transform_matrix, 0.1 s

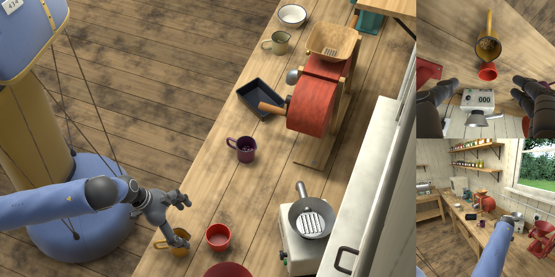R 805 -330 1027, 48 26 -84, -46 89 1, 112, tips 0 -68 176, 15 66 178, -15 66 178. Camera 1281 -1047 2586, -28 53 -80, 91 40 -5
matrix: -0.746 -0.464 0.477 0.805 -0.386 0.886 0.257 -0.330 -0.542 0.007 -0.840 1.027; gripper: 0.112; thumb: 0.000 -0.068 0.176; index: 0.015 0.066 0.178; middle: -0.015 0.066 0.178

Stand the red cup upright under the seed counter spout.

matrix: -0.746 -0.460 0.482 0.825 -0.384 0.888 0.253 -0.304 -0.544 0.004 -0.839 1.012; index: 0.015 0.067 0.178; middle: -0.015 0.067 0.178
